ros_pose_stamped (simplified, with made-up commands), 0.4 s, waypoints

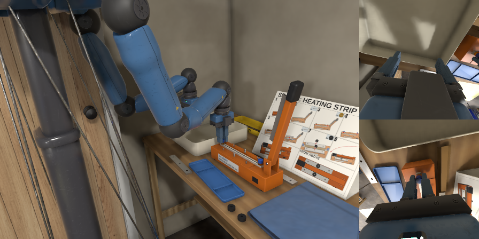R 505 -60 873, 0 0 -100, 100 -6 0, 17. L 478 134 913, 0 0 -100, 0 -100 0, 94. Base. Camera -166 -844 1347, 48 81 -34, 84 -53 -8
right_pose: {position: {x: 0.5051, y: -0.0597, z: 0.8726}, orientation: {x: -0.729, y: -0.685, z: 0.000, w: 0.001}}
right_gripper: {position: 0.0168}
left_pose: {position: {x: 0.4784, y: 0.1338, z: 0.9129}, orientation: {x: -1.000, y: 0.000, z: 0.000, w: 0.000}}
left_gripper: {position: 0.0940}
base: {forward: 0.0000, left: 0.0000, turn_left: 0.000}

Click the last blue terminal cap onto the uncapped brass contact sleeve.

right_pose: {position: {x: 0.5053, y: -0.0597, z: 0.8723}, orientation: {x: -0.729, y: -0.685, z: -0.001, w: 0.000}}
right_gripper: {position: 0.0279}
left_pose: {position: {x: 0.4782, y: 0.1338, z: 0.9129}, orientation: {x: -1.000, y: 0.000, z: 0.000, w: 0.000}}
base: {forward: -0.0001, left: 0.0000, turn_left: 0.000}
